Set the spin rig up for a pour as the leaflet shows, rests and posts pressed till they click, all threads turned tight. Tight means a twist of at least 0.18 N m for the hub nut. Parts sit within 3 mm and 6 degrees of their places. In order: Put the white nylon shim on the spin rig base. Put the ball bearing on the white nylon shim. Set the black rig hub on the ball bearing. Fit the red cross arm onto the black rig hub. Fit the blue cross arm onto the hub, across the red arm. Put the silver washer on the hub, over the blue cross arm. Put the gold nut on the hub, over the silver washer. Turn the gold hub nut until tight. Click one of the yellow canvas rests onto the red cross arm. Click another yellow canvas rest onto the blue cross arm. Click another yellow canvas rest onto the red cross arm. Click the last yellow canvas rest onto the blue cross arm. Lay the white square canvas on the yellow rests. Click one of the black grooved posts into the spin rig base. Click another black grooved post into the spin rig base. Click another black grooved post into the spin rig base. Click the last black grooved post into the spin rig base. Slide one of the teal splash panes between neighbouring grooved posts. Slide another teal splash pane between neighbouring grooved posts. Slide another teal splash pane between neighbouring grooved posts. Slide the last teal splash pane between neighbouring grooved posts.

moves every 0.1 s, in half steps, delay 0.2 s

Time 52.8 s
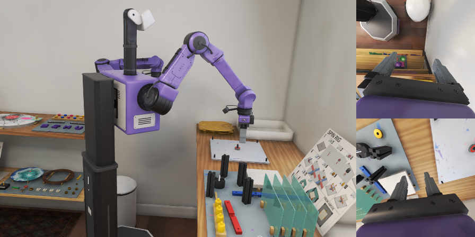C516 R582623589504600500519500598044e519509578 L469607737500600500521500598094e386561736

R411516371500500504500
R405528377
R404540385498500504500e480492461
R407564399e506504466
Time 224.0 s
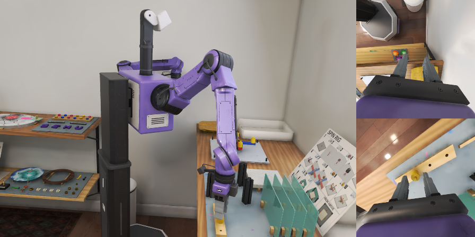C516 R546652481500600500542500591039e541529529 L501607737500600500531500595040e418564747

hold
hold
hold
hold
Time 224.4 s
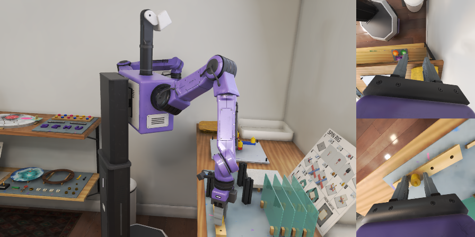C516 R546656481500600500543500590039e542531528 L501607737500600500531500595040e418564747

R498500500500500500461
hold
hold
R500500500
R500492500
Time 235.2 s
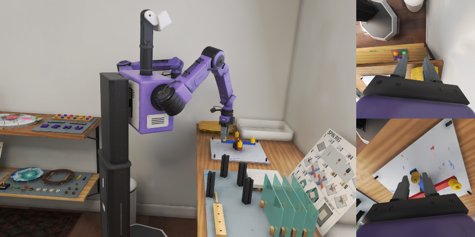C516 R573639657500600500545500589036e541525604 L501607737500600500531500595040e418564747

R500444498
R500464500
R500480500
hold
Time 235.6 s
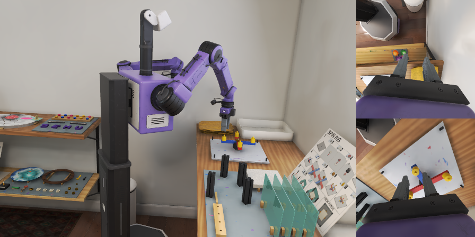C516 R573630657500600500545500589036e539521601 L501607737500600500531500595040e418564747

R500496500
hold
hold
hold
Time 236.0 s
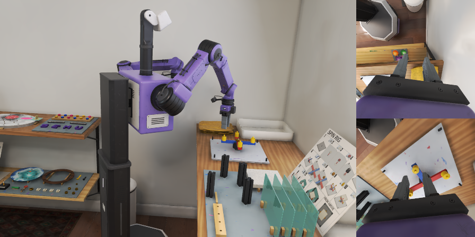C516 R573627657500600500545500589036e538520601 L501607737500600500531500595040e418564747

B500500496
B500500486
B500500471
L502500498 B500500455
R502502496 L504500496 B500500442
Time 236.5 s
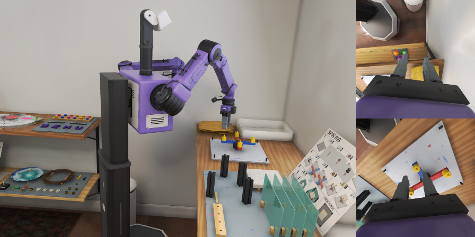C516 R574627654500600500547500588036e538520599 L503607736500600500533500594040e420564747

R502500494 L504500496 B500500432
B500500425
L502500498 B500500421
R500500498 B500500421
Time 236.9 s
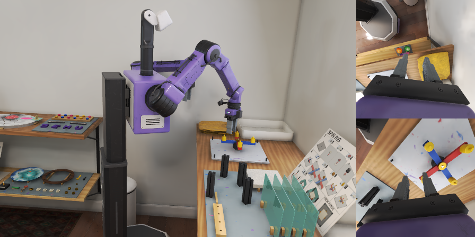C516 R579627634500600500561500579036e534520587 L523607726500600500548500588040e439564751

B500500425
B500500432
B500500442
L498498502 B500500455
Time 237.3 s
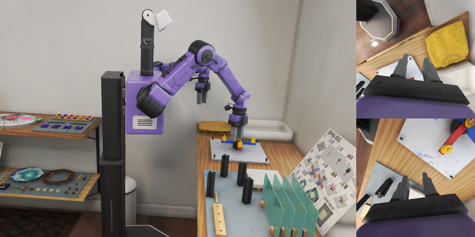C516 R580627607500600500576500564036e526520571 L545608709500600500566500575040e469563751

R500498504 B500500470
Re502502496 B500500485
R500498506 L496500504
hold
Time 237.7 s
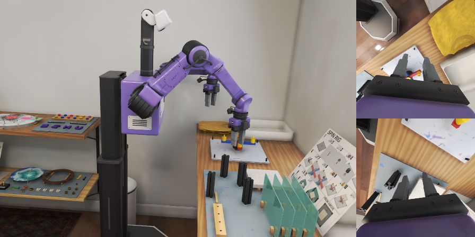C516 R578627592500600500584500555036e519520561 L555607697500600500574500567040e488563747

hold
hold
hold
R502500494500492500497 L500500500500500500493
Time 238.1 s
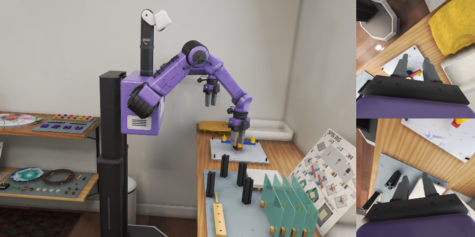C516 R578627593500600500584500555036e520521560 L555607698500600500574500567040e488564747

R503500488498484502500 L500500500
R507500482498478502500
R507500480498476504500
R509500480498474504500
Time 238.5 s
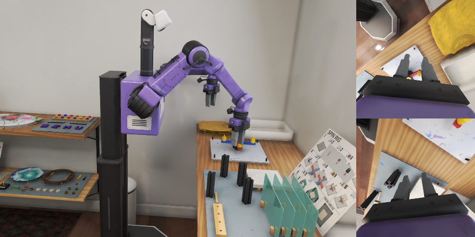C516 R578627592499600500581501559033e520521560 L555607698500600500574500567033e488564747

R507500478498472504500
R509500476498470502500
R509500472498466504500
R512500467496460504500
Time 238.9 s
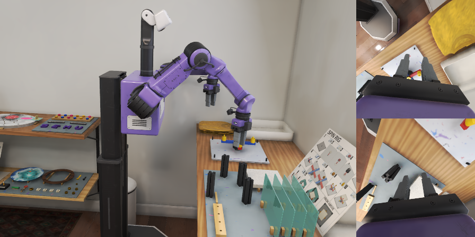C516 R580627588497600499571503570033e522522556 L555607698500600500574500567033e488564747

R514500463494454504500
R516502459494450504500
R516502459494448504500
R516502457494446504500
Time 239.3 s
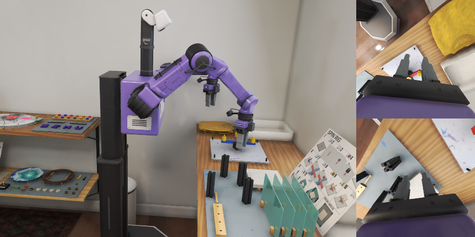C516 R581627584496600496556505582033e523523553 L555607698500600500574500567033e488564747

R516502457494446504500e512518467 L502500498
R518502457492446504500e510518467 L513500489502504500500
R518502457492448504500 L529500476502506498500
R518502457492448502500 L557498451504514496500
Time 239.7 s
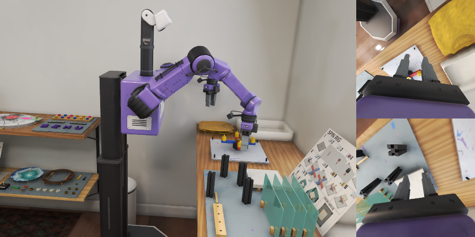C516 R584627577495600492531509595033e525526549 L555607698500600500574500567033e488564747

R518504455492448502500 L582498428506518494500
R518504457492448500500 L599498405508524492500
R520504457492448500500 L606500388507528490500
R520504457492448500500 L606500376505530488500e617432402
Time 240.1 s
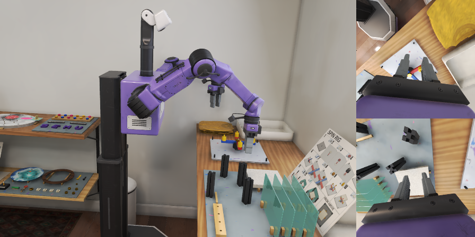C516 R587628570497599486501514599033e526529543 L565607690502600503579497561033e499550741

R520504459492448500500 L601500368505530486500e613452396
R518506459492446500500 L593500363503530486500e604468392
R518506459492446498500 L587500359503530486500e596478389
R518506457492446498500 L581500356503530488500e588486385
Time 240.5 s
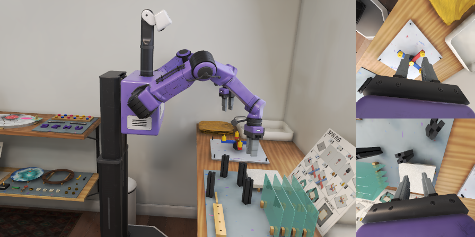C516 R590628565501599483477517596033e526530541 L579607674507600506586491550033e513541730

R520506457494448498500 L574500352503530488500e580494382
R520508459494448498500 L568504350503528486500e574502378
R520510459494448496500 L562506347503528486500e564508376
R520510461492448496500 L554510345503528486500e556516377
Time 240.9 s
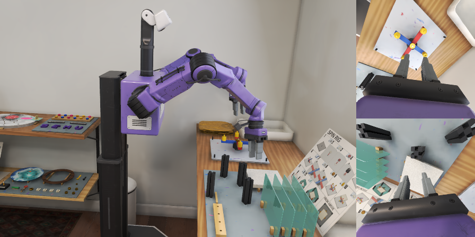C516 R593629558507598480451521585033e526531536 L592607653514599507592485536033e527538713

R520510461492448494500 L548514343501530486500
R520510461494448494500 L540522344501530486500
R520512461494448494500e489518452 L536528344501528486500
R520514461494448494500 L528540344501528486500
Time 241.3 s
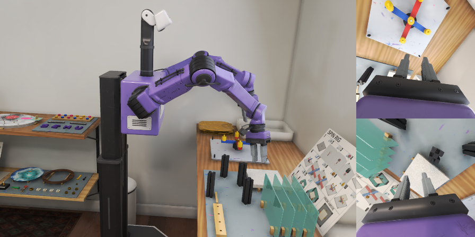C516 R596631552515597479428525565033e525533529 L601609628522597506595477520033e538541689

R520516461494446494500 L522550345499528486500e520552377
R522520461496446494500 L514566353499526486500e514562383
R520522463496446494500 L509580363499524488500e508574389
R520528463496448494500 L504600382499520490500
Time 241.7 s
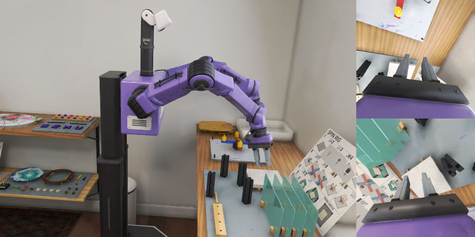C516 R599633546523596482414529542033e524537521 L606616605528596504596471506033e542548670

R520532465496450492500 L503616402499518490500
R518542467498454492500 L500624432
R517548471498458494500 L500618458498508494500
R511548479500470496500 L499596478
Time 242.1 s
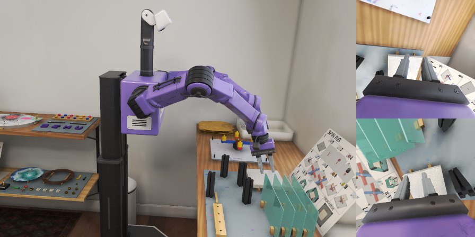C516 R603638540530594488407532517033e523542515 L606632588533594501594467497033e543560655

R507542488500480496500 L499570490
R502528494 L500540498e502528496
L500520500
hold
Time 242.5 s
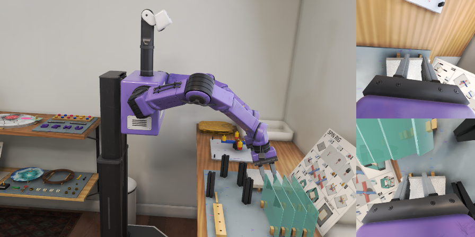C516 R604645538534594492406534504033e523547512 L606645585534594500594466495033e542567651

hold
hold
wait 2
R502512500498500500500 L502514500500502500500
R502526500e510518503 L502528500
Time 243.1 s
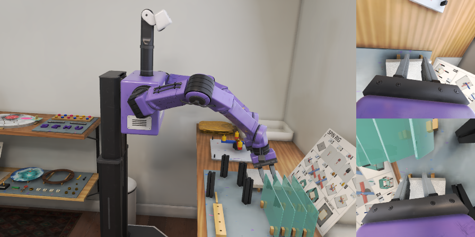C516 R604646538534594492406534504033e523547512 L606646586534594500594466495033e542568652

R502544500498500502500 L504546500
R502552500 L502554500502502500500
R500548498 L502550500
R500538498 L500538500
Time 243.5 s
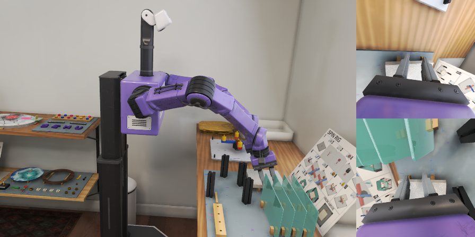C516 R604650538534594491406534504033e524549512 L607650586534594499594466494033e542570651

L500522500
R500512500
R500504500
hold
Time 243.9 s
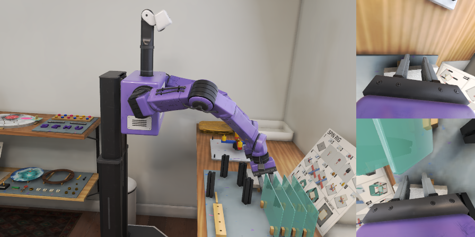C516 R604655537533594491406534504033e526552513 L607656585534594500594466494033e541575649

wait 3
R500500506 L500500496
R501500510 L499500490
R501500514 L497500486
R501500514 L497500486
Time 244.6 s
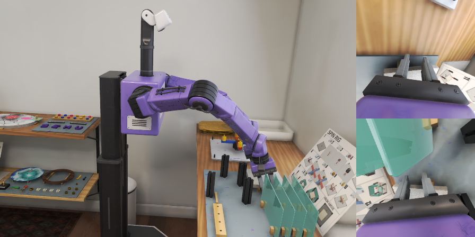C516 R604656538533594491406534504033e527552514 L607656585534594500594466494033e541575648

R501500512 L497500488
R501500512 L499500490
hold
R501498512 L497500490498500500500
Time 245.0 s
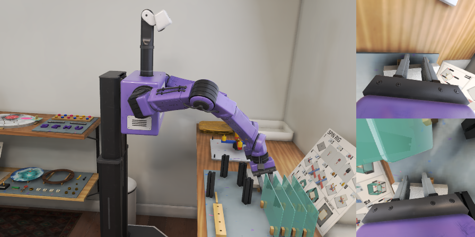C516 R604656539533594491406534504033e527552515 L607656584534594500594466494033e540576646

R501490512 L495492490
R501478512 L495480490
R501456512 L495458490
R501434512e479472487 L495434490
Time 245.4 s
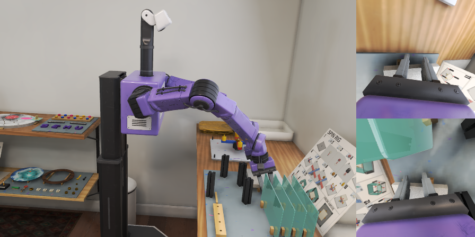C516 R605655539533594490406534503033e527551515 L607656584534594501594466494033e540576646

R499410512e471462483 L495408488
R499392512e465456482 L495392490
R499384516e465452486 L494384494
R497388528e470454494 L492390504e506438530
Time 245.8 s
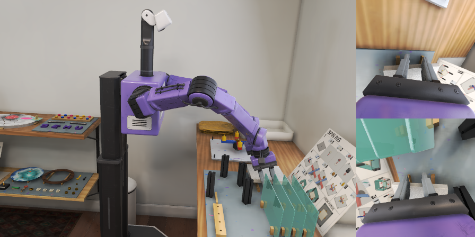C516 R605646539533594490406534503033e524546513 L607646584535594501594465494033e541569648

R495408554 L490408533e511436557
R491432587 L485432563e515436587
R486460613 L483458591e516438607
R485478631 L482478607e510446620
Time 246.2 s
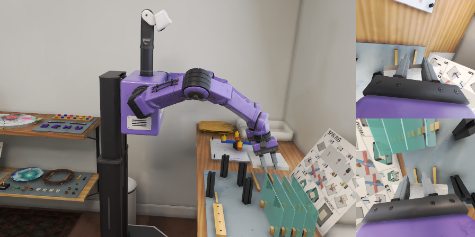C516 R604632541533594490406534503033e520541512 L607632585535594501594465494033e542561653

R483490639 L480490615e504456620
R481496639504500500500 L478496617e498464618
R481496639 L478496615e490468619
R481498639 L478498615e484474617
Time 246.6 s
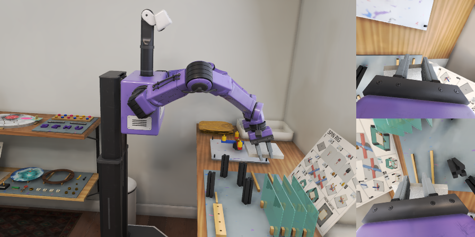C516 R602627556533594490406534504033e523536520 L605627601535594501593465493033e544552670

R481498639 L478498617498500502500e480480611
R481498641 L478498617e474486612
R481498639 L478498617
R481498639504502500500 L478498617
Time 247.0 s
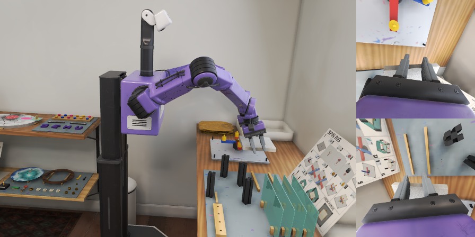C516 R600627575533594490406534504033e527534532 L602627620535594501593465493033e542548687

R479498639 L478498617
R479498639e515510595 L478498617e451504605
R481498639e513516593 L480498617e447512603
R481500639e511520594 L480500617e443518601
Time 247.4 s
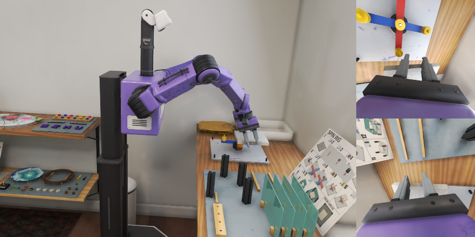C516 R596627596533594490406534504033e530533549 L599627641535594501594465493033e534546708

R481500639e509524596 L480500615498502500500e439520595
R481500637e505528596 L480500615e435522592
R481506629e503532592 L480506607e436526581
R482512617e500536584 L483510595
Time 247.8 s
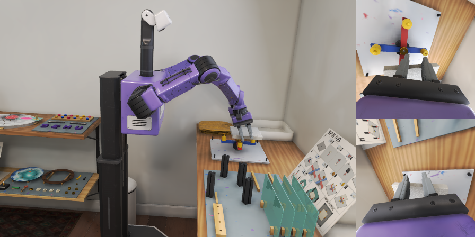C516 R594627613533594489406534504033e531536560 L597627658535594500594466493033e528548719

R487518591e499534566 L486518569
R489522565e500528546 L490522541
R494516538e501518526 L493518516
Re501510514
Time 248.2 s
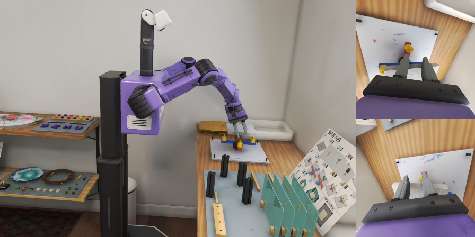C516 R591629631533594489406534504033e532542574 L594629676535594500594465493034e517553732

hold
hold
hold
hold
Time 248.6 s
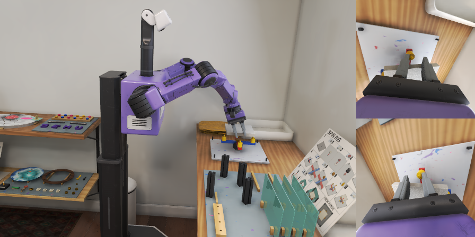C516 R591631633533594490406534504033e532543575 L594631678535594501594466492034e516554733

hold
R498508508502502498500 L497508486496500500500
R498516508 L499520484494502500500
R498528508500502498500e506520508 L499530484
R498532508e510526503 L499534486
R498530508e512528499 L497532486
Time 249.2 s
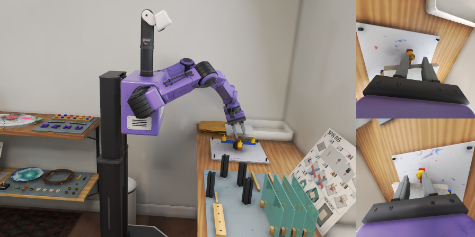C516 R591632633533594489406534505033e532543576 L594632678535594500594465493034e517555733

R497526510e512526497 L497526486
R497520510 L495520488
R497518510 L495518488
R497516510 L495516488
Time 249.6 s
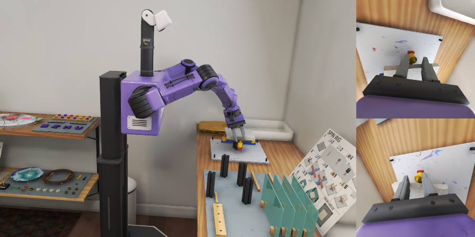C516 R591637633534593488406534504033e534547575 L594637677535594499594466492034e518556732

R499514510 L497512488
L497508488
hold
hold
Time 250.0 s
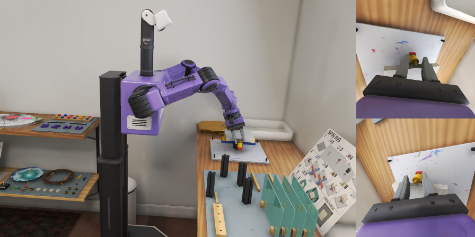C516 R591639633534593488406535504033e534549576 L594640678535594499594465492034e519557732

hold
hold
R498500502 L498500496
R498498494 L498498506
R497492488 L501492510
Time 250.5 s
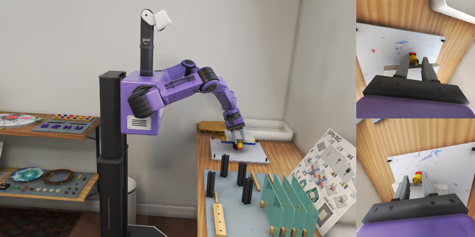C516 R591639633534593488406535504033e534549576 L594640678535594499593465492034e519557732

R497482484 L501480516
R497462486 L499458514
R498446492 L496434508500498500500
R500430496 L486408509500492504500
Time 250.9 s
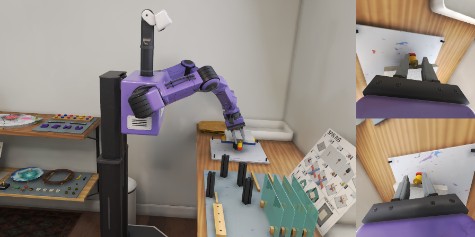C516 R591638631534593489406535505033e534547574 L594638679535594498594465493033e517557733

R500424498 L473388515500482508500e465470516
R500432498 L453386526501472512500
R498448500 L438396535499462516500
R500468500 L428416540499456520500
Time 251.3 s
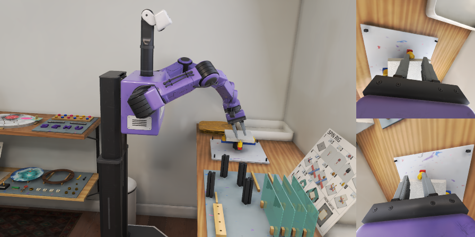C516 R590627631534593489406535505033e532540571 L591623681532595500595468499033e512553735

L424436542497452522500
L422454542497452522500
R500498500 L420466542495452522500
Re504504494 L420474542495452522500
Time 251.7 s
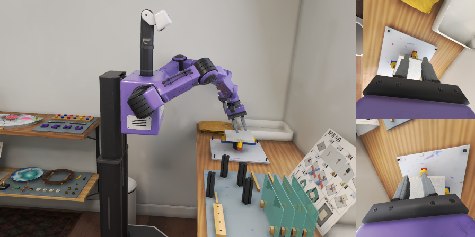C516 R590623631534593489406535505033e531539571 L581612686524597504595476518033e506550738

L420480542493452522500
L420486542491452520500
L424490538491452519500
L434494534491458517500
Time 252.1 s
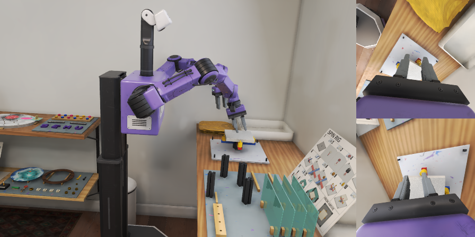C516 R590623631534594489406534505033e532539570 L568608693511599505589488545033e496552743

L443498527493464514500
L455500520495472512500e473544515
L463500516495478510500e477544513
Le484530509
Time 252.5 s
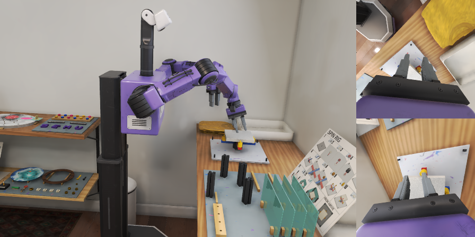C516 R590623631534593489406535505033e532539570 L560607698504600502579496561033e491558746

L486500507498492504500
hold
hold
hold
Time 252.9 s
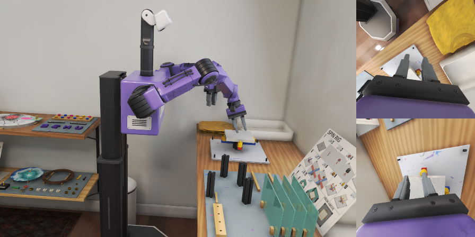C516 R590623631534593489406535505033e532539570 L556607699500600500574500567033e488563747

hold
R500496500 L500496500
R500482500e500482500 L500482500e502484500
R500464500e500462500 L500462500e502466500
R500444498e500444500 L500444500e500446500
R498432498e498436498 L498432500e500436500
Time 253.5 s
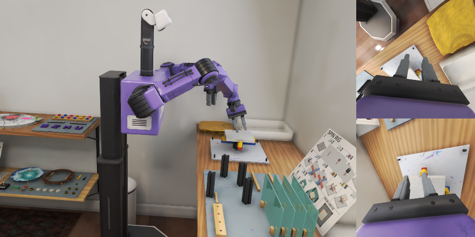C516 R590621631534593489406535505033e532537570 L556605699500600500574500567033e488562747

R498430498e498436498 L498430500e500436500
R500436500e500440498 L500438500e500440500
R500454500e502450502 L500454500e500450500
hold
